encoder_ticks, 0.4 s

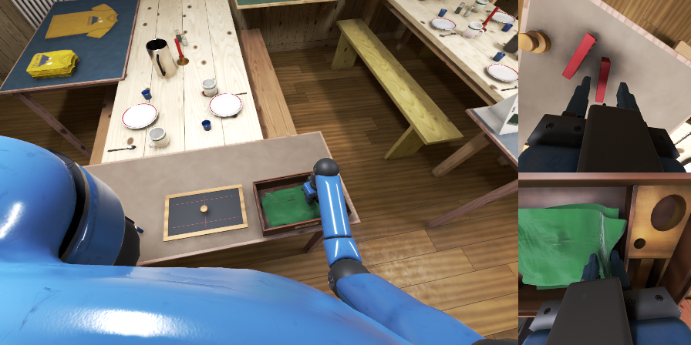R joints -18 15 80 1 -95 -21, 509 -72 49, 0 1 -100, 63 -77 -1, 22. L joints 83 37 53 -6 -85 53, 129 796 93, -10 10 -99, 70 71 0, 46. Torso joints 723. Base. Camera 95 20 867, 49 15 -86, 29 -96 0
1842,2224,2954,2057,967,1808,22,2989,2464,2653,1975,1081,2650,46,723,0,0,2048

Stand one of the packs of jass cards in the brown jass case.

1857,2234,3037,2058,873,1795,22,2989,2464,2654,1975,1081,2650,46,723,0,0,2048
